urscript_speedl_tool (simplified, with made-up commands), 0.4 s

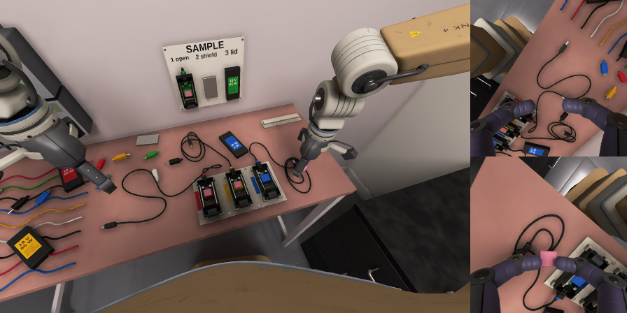R 191 451 285, 1 100 0, -61 0 -79, 15, tips 0 -16 130, 0 15 130. L -260 319 173, 0 100 0, -83 0 56, 32, tips 0 25 130, 0 -24 131. Base. Head -6 54. Camera 525, 0 81 59, 100 0 0

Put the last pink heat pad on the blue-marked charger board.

right: speedl(in_tool([-0.134, 0.107, 0.035, 0.00, 0.00, -1.67]), a=5)
right: rq_move(255)
right: set_thumb([0.000, 0.000, 0.000])
right: set_index([0.000, 0.000, 0.000])
left: speedl(in_tool([0.001, 0.001, 0.000, 0.00, 0.00, 0.00]), a=5)
left: rq_move(191)
left: set_thumb([0.000, 0.000, 0.000])
left: set_index([0.000, 0.000, 0.000])
set_base([0.000, 0.000, 0.000])
set_head([0.00, 0.00])
